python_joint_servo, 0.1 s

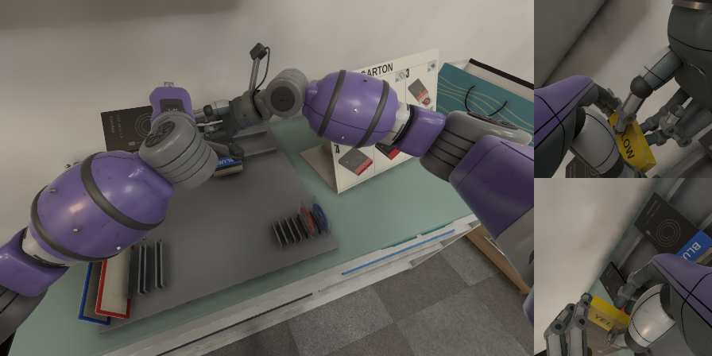R joints 92 43 -68 100 81 -38 125, 591 6 218, 11 99 -4, 60 -10 -79, 26, tips 15 26 124, 24 67 125, 6 68 125, -10 40 66. L joints 82 20 -65 116 -14 -93 55, 589 27 220, 62 20 -76, -78 9 -62, 81, tips 16 -1 125, 24 -97 126, 6 -96 125, -10 -43 55. Torso joints 411. Base. Head -19 49. Camera 167 -25 488, 62 -21 -76, -32 -95 0
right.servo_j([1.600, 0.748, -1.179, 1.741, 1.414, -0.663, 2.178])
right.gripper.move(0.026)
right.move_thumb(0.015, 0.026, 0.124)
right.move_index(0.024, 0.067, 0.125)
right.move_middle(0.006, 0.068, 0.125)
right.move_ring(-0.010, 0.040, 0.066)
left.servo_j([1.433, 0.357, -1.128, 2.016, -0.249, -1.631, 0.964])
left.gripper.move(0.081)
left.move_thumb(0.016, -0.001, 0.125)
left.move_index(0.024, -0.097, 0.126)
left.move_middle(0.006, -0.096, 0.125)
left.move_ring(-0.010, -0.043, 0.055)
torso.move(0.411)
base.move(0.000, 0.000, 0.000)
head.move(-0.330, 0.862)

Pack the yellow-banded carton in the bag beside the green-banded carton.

right.servo_j([1.620, 0.735, -1.205, 1.736, 1.397, -0.650, 2.206])
right.move_index(0.024, 0.068, 0.125)
right.move_ring(-0.010, 0.040, 0.065)
left.gripper.move(0.066)
left.move_thumb(0.016, -0.031, 0.124)
left.move_index(0.024, -0.084, 0.127)
left.move_middle(0.005, -0.080, 0.124)
